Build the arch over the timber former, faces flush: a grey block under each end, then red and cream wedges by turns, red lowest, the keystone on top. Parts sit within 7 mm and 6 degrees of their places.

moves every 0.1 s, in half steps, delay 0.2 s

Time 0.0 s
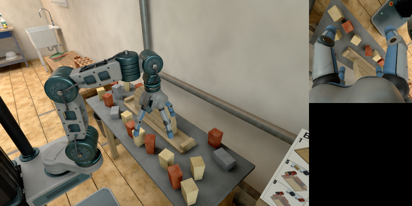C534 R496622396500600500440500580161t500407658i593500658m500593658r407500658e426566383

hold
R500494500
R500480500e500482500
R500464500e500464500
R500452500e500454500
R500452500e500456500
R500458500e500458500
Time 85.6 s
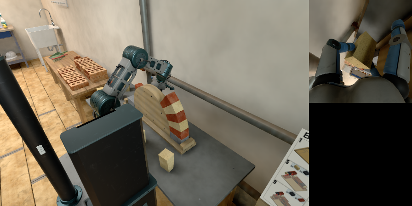C534 R497663541482580558402493480051t500466656i606500651m500536657r394500652e470570459

R545386467494552502500r503500501
R554384465489546499500r503500502
R558386464485542497500
R559392459480542498500t500528487r503500501
R553404451477546503500r501500500
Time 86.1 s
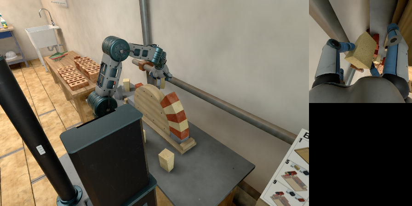C534 R507638534506582557403491524051t500466656i599500656m500536657r399500654e456560450

R538426442478554507500
R523448439481558512500r501500500
R506470437484562515500
R498484436488564517500
R491494436492566516500
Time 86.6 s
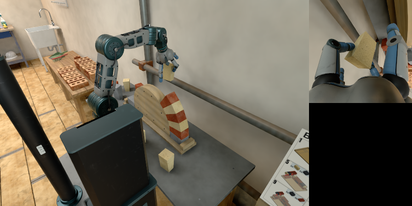C534 R519617519523591534424495565051t500466656i598500656m500536657r401500655e451557448

R488500436495566517500
R485504438496568518500
R486506440498568517500
R486508443498566514500
R484508444498566514500
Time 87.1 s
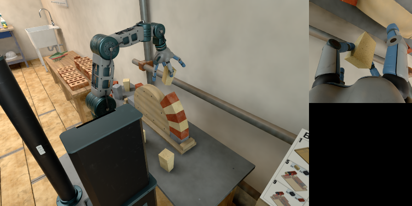C534 R517616502523596515475491596051t500466656i598500656m500536657r403500656e447556447

R487508447498568514500
R491506449498568514500
R491506449500566516500
R491506449500566516500
R491508446498562514500
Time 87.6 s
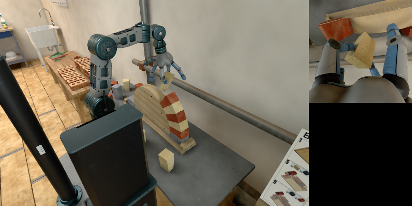C534 R513619486514599502542493590051t500466656i598500656m500536657r403500656e445556445

R489510447500556513500
R487510454499538508500
R487508464499520506500
R492504481500508503500
hold
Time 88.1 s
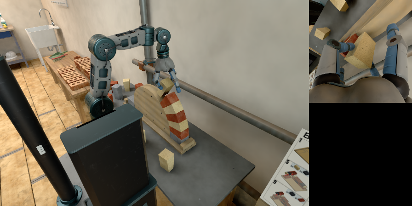C534 R510622473503600497579499561051t500466656i598500656m500536657r403500656e444555442

hold
hold
R498510501
R497524500502502499500
R499528498
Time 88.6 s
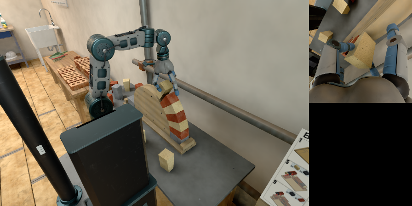C534 R510623472502600497580500560051t500466656i598500656m500536657r403500656e444555442

R501520494
R504510492
R505504493
R503502495
hold
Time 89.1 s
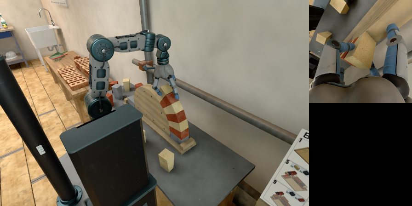C534 R510629471503600498581499559051t500466656i598500656m500536657r403500656e444556442

hold
R500502497t500514495m500474489
R500500500t500499500m500499500
R493492508501502502500t500498500m500502500
R488482520500506503500t500496500m500504500
R472474542498522504500t500490501i507500496m500510500r492500496
R458472560496538508500t500482501i515500491m500516500r483500490
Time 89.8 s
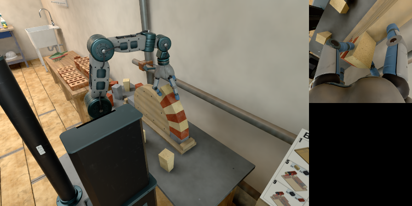C534 R510629471502600498581499558055t500464656i598500656m500538657r403500656e444556441

R455478569495548509500t500486501i520500487m500513500r482500489
R459486570493554511500i516500489r483500488e509526547
R459494580491554512500i512500491r488500491
R457500592489552511500i507500494m500501500
R457508604486548508500i505500496r495500496
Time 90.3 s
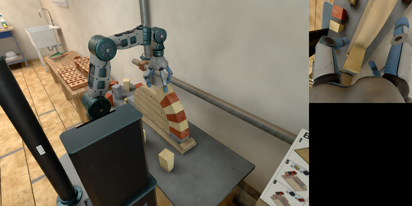C534 R499622488493600494597508522088t500447657i617500644m500553657r383500644e445560452

R459518610484546505500
R455536611488540497500
R453554605493536491500i501500499
R450570595498534484500
R454582587501536479500
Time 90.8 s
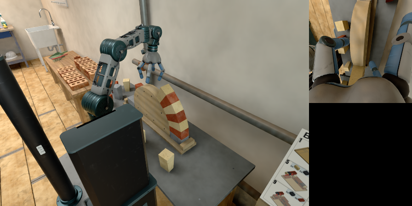C534 R487628515487598486597510480088t500447657i623500639m500554657r376500638e451569470

R457588584504538479500
R460592582509540483500
R466594580513540487500
R472592578513540490500
R478590576512534493500
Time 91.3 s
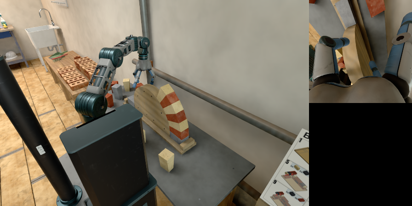C534 R476648536496599490587498450088t500447657i624500638m500554657r376500638e441584483

R483586572512524496500
R486566554509514498500
R493542533
R500520516
hold
